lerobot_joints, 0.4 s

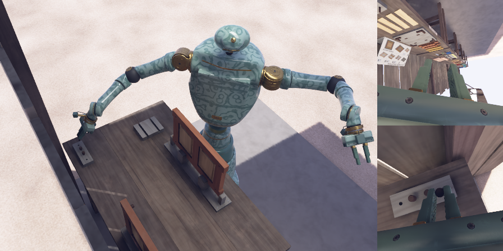R joints 14 63 -10 66 57 -60 56, 437 -721 929, 38 -45 -81, -74 -67 3, 15. L joints 85 101 -65 100 82 -70 37, 434 674 1276, 68 45 -57, -35 89 29, 30. Torso joints 418. Base. Camera 1423 137 2388, -64 -15 -75, -27 96 4
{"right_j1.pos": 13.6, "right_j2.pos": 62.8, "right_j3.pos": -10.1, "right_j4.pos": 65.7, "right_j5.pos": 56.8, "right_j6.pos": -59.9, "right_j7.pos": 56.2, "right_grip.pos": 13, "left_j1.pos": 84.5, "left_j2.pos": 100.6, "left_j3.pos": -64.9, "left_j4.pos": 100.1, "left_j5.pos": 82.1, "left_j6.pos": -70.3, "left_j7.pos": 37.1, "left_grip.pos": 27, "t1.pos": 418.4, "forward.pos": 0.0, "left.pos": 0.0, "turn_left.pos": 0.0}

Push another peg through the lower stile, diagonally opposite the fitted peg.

{"right_j1.pos": -17.6, "right_j2.pos": 67.3, "right_j3.pos": 4.1, "right_j4.pos": 93.3, "right_j5.pos": 31.4, "right_j6.pos": -51.3, "right_j7.pos": 76.1, "right_grip.pos": 0, "left_j1.pos": 84.5, "left_j2.pos": 100.6, "left_j3.pos": -64.9, "left_j4.pos": 100.1, "left_j5.pos": 82.1, "left_j6.pos": -70.4, "left_j7.pos": 37.1, "left_grip.pos": 27, "t1.pos": 418.3, "forward.pos": 0.0, "left.pos": 0.1, "turn_left.pos": 0.0}
